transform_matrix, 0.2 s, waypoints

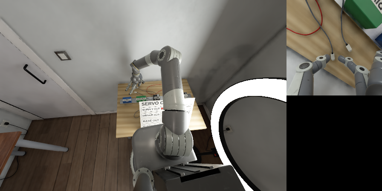R 687 79 47, 0 0 -100, -52 85 1, 23, tips 0 -24 176, 30 123 159, 0 22 178, -30 122 159. Base. Camera 8 144 940, 52 -10 -85, -19 -98 0
matrix: -0.853 -0.522 -0.002 0.687 -0.522 0.853 0.004 0.079 0.000 0.005 -1.000 0.047; gripper: 0.023; thumb: 0.000 -0.024 0.176; index: 0.030 0.123 0.159; middle: 0.000 0.022 0.178; ring: -0.030 0.122 0.159
base: 0.000 0.000 0.000

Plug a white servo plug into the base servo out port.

matrix: -0.788 -0.615 -0.003 0.692 -0.615 0.788 0.004 0.078 0.000 0.005 -1.000 0.032; gripper: 0.024; thumb: 0.000 -0.025 0.176; index: 0.030 0.125 0.157; ring: -0.030 0.125 0.156
